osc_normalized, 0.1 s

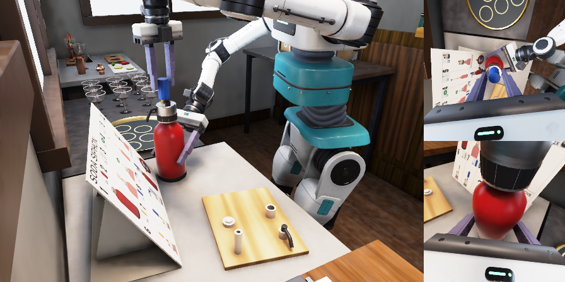R 526 106 815, 51 63 -59, 77 -63 0, 93. L 522 82 1047, 0 0 -100, -84 -55 0, 44. Base. Camera 487 972 1295, -11 -89 -45, -99 13 -2

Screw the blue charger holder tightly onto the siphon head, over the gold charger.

[0.000, 0.000, 0.000, 0.000, 0.000, 0.000, -0.29, 0.000, 0.000, 0.000, 0.003, 0.000, 0.339, 0.31, 0.000, 0.000, 0.000]
